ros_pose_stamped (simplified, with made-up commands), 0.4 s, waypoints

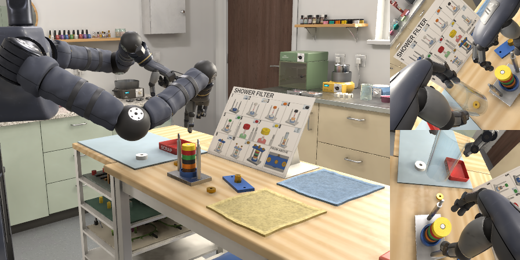R 554 -17 1039, -14 1 -99, 11 99 0, 57, tips 15 13 124, 23 84 125, 6 85 125, -10 40 66, -22 39 59. L 486 94 1123, 0 0 -100, -100 -4 0, 49, tips 15 -15 124, 24 -79 125, 6 -79 125, -10 -42 56, -22 -42 51. Base. Camera 290 -1450 1370, 19 96 -23, 98 -20 -2
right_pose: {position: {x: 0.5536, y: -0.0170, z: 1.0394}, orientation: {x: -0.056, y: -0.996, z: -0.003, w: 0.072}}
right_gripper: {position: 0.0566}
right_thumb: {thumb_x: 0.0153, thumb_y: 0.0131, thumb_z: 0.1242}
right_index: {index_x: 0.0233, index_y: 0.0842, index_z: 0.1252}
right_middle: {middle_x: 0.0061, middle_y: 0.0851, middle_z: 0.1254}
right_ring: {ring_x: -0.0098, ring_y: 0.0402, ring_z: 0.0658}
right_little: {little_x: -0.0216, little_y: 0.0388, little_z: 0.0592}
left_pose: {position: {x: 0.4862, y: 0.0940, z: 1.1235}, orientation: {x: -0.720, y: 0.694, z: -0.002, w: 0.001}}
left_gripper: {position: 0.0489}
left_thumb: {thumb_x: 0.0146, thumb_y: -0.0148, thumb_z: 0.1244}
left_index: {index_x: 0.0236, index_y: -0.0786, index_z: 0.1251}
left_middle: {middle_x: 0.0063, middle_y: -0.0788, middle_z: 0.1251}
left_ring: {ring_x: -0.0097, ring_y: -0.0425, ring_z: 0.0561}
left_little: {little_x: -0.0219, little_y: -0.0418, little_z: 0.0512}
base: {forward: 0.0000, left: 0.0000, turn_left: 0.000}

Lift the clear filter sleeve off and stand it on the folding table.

right_pose: {position: {x: 0.5515, y: 0.0012, z: 0.9980}, orientation: {x: -0.057, y: -0.996, z: -0.004, w: 0.071}}
right_gripper: {position: 0.0573}
right_thumb: {thumb_x: 0.0152, thumb_y: 0.0104, thumb_z: 0.1243}
right_index: {index_x: 0.0233, index_y: 0.0819, index_z: 0.1252}
right_middle: {middle_x: 0.0060, middle_y: 0.0827, middle_z: 0.1254}
right_ring: {ring_x: -0.0098, ring_y: 0.0399, ring_z: 0.0660}
right_little: {little_x: -0.0213, little_y: 0.0387, little_z: 0.0596}
left_pose: {position: {x: 0.4644, y: 0.1237, z: 1.0754}, orientation: {x: -0.719, y: 0.695, z: 0.001, w: -0.001}}
left_gripper: {position: 0.0340}
left_thumb: {thumb_x: 0.0160, thumb_y: -0.0368, thumb_z: 0.1203}
left_index: {index_x: 0.0225, index_y: -0.0664, index_z: 0.1234}
left_middle: {middle_x: 0.0060, middle_y: -0.0687, middle_z: 0.1229}
left_ring: {ring_x: -0.0099, ring_y: -0.0423, ring_z: 0.0562}
left_little: {little_x: -0.0214, little_y: -0.0414, little_z: 0.0516}
base: {forward: 0.0002, left: 0.0000, turn_left: 0.000}
